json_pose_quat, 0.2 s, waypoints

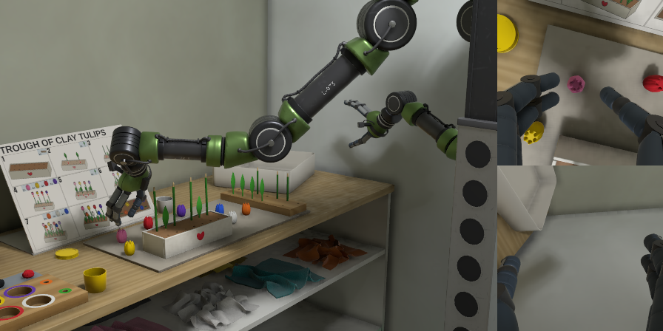R 572 -253 223, 99 -7 -12, 12 0 99, 126, tips 0 -75 146, 12 74 147, -12 74 147. L 578 644 84, 36 11 -93, 30 -95 0, 43, tips 0 30 146, 12 -30 147, -12 -30 147. Base. Camera -872 1472 611, 73 -64 -23, -66 -75 0
{"right": {"position": [0.572, -0.253, 0.223], "rotation": [0.486, 0.546, 0.512, 0.451], "gripper": 0.126, "thumb": [0.000, -0.075, 0.146], "index": [0.012, 0.074, 0.147], "middle": [-0.012, 0.074, 0.147]}, "left": {"position": [0.578, 0.644, 0.084], "rotation": [0.027, -0.970, -0.148, -0.191], "gripper": 0.043, "thumb": [0.000, 0.030, 0.146], "index": [0.012, -0.030, 0.147], "middle": [-0.012, -0.030, 0.147]}, "base": [0.000, 0.000, 0.000]}

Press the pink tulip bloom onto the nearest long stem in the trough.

{"right": {"position": [0.571, -0.253, 0.213]}, "left": {"position": [0.580, 0.645, 0.062], "gripper": 0.042, "middle": [-0.012, -0.029, 0.147]}}
